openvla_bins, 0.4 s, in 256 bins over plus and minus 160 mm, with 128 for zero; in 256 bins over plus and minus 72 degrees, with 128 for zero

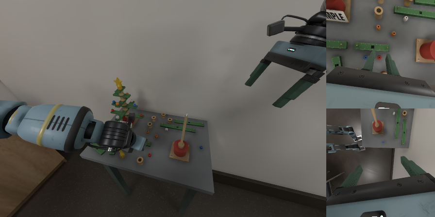R 295 -52 321, -26 76 60, 0 -62 79, 110. L -106 160 509, 19 40 90, 93 24 -30, 30. Base. Head 0 38. Camera 1297, 0 -79 -62

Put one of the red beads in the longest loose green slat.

128 128 128 128 128 128 255 129 148 144 128 128 127 71 128 128 128 128 128
